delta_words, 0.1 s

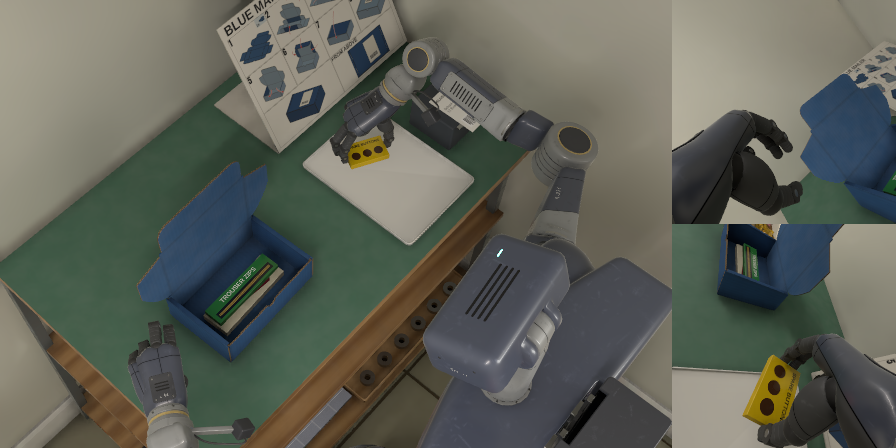R 82 1487 1079, 0 100 0, -94 0 -34, 75, tips 15 1 124, 24 91 125, 7 91 125, -10 43 56, -22 42 51. L -241 1367 602, -19 71 68, 19 71 -68, 36, tips 15 -22 124, 23 -72 125, 6 -72 125, -10 -40 67, -21 -39 60. Base. Camera 1604, 2 85 52, 100 -2 0

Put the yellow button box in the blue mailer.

R left 29 up 4 near 44 ccw 5 close 15t500514501i499493500m500493500r500499500l500500500 L right 0 close 1t500500500i501500500m500501500r500500500l500500500 B500500500
